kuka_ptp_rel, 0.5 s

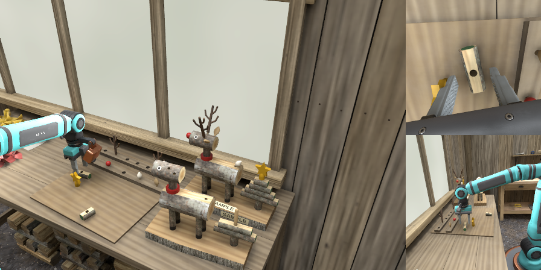R joints -13 -8 113 0 75 90, 557 110 58, 0 0 -100, 97 22 0, 50. Base. Camera -168 -979 930, 73 47 -50, 55 -84 1

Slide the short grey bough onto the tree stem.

PTP_REL {A1 -0.01, A2 0.45, A3 1.77, A4 0.00, A5 -2.23, A6 0.01}
